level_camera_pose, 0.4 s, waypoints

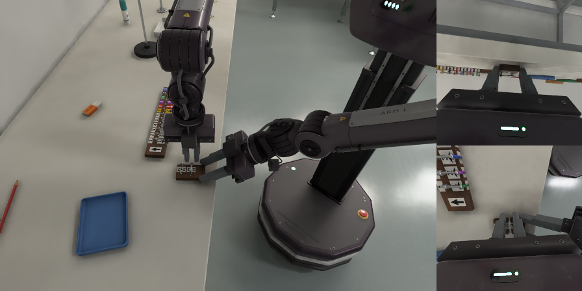R -53 552 446, 0 100 -1, 100 0 1, 13. L -18 565 414, -82 57 0, 0 0 -100, 39. Camera 583, 2 75 66, 100 -2 0
R487638362500600499600500501013 L495641353418557500500500400039

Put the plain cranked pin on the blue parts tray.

R487641362 L496641353418557500500500400030
